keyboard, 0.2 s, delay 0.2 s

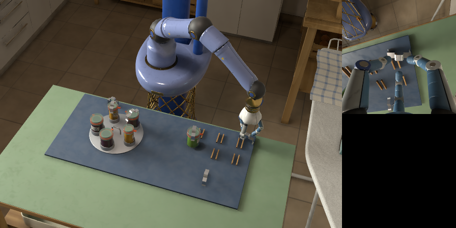R 372 1466 1329, 0 100 1, 45 0 -89, 39, tips 0 -28 146, 24 14 146, -24 14 146. Base. Camera 1537, 2 72 70, 100 -3 0

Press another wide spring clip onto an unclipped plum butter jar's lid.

> a1 f5 x10 thumb 0 2 0 index -1 -1 0 middle 1 -2 0
